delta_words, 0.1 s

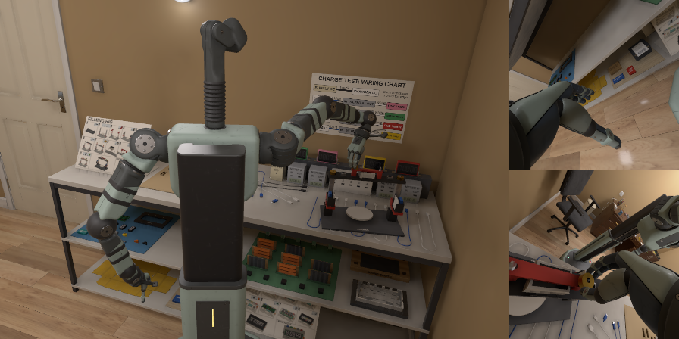R 445 579 1404, 1 100 1, -62 1 -79, 23, tips 10 22 105, 20 58 105, 5 57 105, -8 36 47. L -420 1092 1180, 2 100 1, 4 1 -100, 81, tips 13 10 103, 18 -89 104, 3 -90 105, -11 -90 102. Base. Camera 1620, 1 40 92, 100 -3 0

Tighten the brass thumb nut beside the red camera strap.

R up 4 ccw 28 open 1t501501500i500501500m500500500r500500500 L right 0t500500500
